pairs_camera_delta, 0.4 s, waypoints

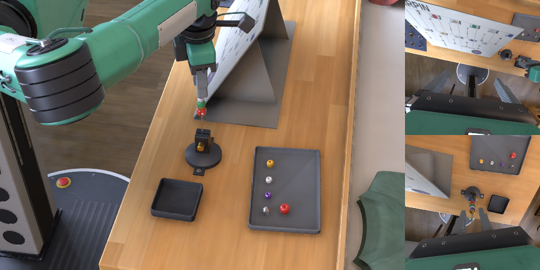R -4 -97 1321, 4 71 70, 18 68 -71, 30. L -6 -390 1380, 3 72 70, -16 69 -70, 110. Camera 1901, -3 -72 -70

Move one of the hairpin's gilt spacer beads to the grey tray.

R: position x=+0 y=+4 z=+4 rotation rx=+0.0 ry=+0.1 rz=-0.1 | L: position x=+0 y=+0 z=+0 rotation rx=+0.0 ry=+0.0 rz=-0.1
